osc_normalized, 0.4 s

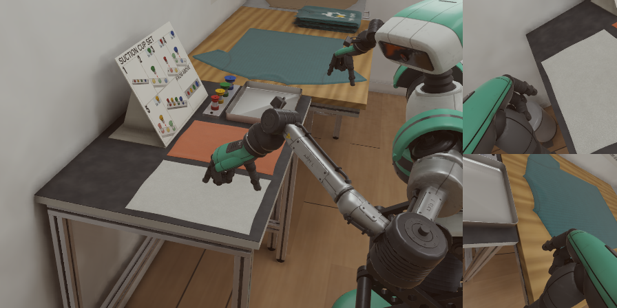R 335 -577 108, -1 0 -100, 77 -64 -1, 71, tips 15 -12 123, 15 104 124, 6 44 74, -10 41 66, -21 39 60. L 507 275 146, 0 -19 -98, -100 -6 1, 72, tips 15 12 123, 16 -106 124, 6 -43 75, -10 -40 66, -21 -39 60. Base. Camera 275 1208 772, 21 -84 -50, -96 -27 4

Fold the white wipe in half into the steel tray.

[0.000, 0.000, 0.000, 0.000, 0.000, 0.000, -0.47, 0.000, 0.000, 0.000, 0.000, 0.000, 0.000, 0.000, 0.000, 0.000, 0.000, 0.000, 0.000, 0.000, 0.000, 0.000, 0.055, -0.162, -0.019, 0.052, -0.011, -0.103, -0.49, 0.000, 0.000, 0.000, 0.000, 0.000, 0.000, 0.000, 0.000, 0.000, 0.000, 0.000, 0.000, 0.000, 0.000, 0.000, 0.000, 0.000, 0.000]
